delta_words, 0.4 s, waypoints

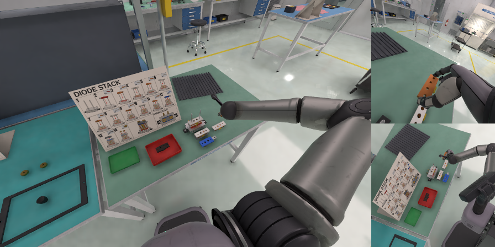R 202 503 468, -22 88 42, 87 -1 49, 40, tips 13 6 104, 13 79 106, 6 38 53, -9 36 47. Base. Head -18 52. Camera 601, 0 79 61, 100 0 0

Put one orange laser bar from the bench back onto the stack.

R left 62 up 34 near 28 tipnear 1 tipleft 1 close 15t502517499i501485501m500500500r500500500 B500500500 E500499
